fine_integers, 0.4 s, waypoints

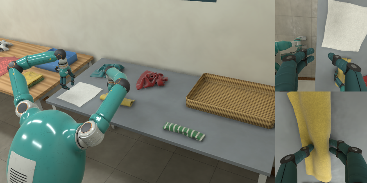R 607 -8 22, 2 1 -100, -100 1 -2, 40, tips 0 -28 145, 12 29 146, -12 29 146. L 443 228 184, 1 0 -100, 100 0 1, 36, tips 0 27 146, 12 -26 147, -12 -26 147. Base. Camera -638 -1022 1153, 69 45 -56, 49 -87 -10
60709,-847,2178,-21981,22116,-87,4050,0,-2840,14536,1152,2931,14640,-1151,2908,14640,44287,22810,18393,22168,22121,64,3623,0,2727,14578,1151,-2614,14678,-1152,-2599,14668,0,0,0

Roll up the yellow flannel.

60700,-845,2095,-21981,22115,-86,2734,0,-2149,14446,1152,2310,14644,-1152,2264,14644,44287,22807,18393,22168,22120,64,3632,0,2736,14575,1151,-2624,14673,-1151,-2609,14662,0,10,1
